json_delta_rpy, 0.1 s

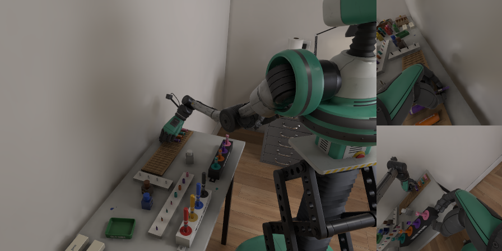R 388 133 103, -45 84 -30, 86 31 -40, 26, tips 15 27 124, 24 67 125, 6 68 125, -10 40 67, -21 39 60. L 499 522 18, 27 30 -91, 76 -65 0, 8, tips 15 -31 125, 15 -63 126, 6 -44 74, -10 -40 67, -21 -39 60. Base. Camera -667 681 840, 82 -20 -54, -24 -97 0

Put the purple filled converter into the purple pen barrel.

{"left": {"grip": 0.00, "thumb": {"thumb_x": 0.0, "thumb_y": -1.0, "thumb_z": 0.0}, "index": {"index_x": 0.5, "index_y": 1.9, "index_z": 0.0}}}
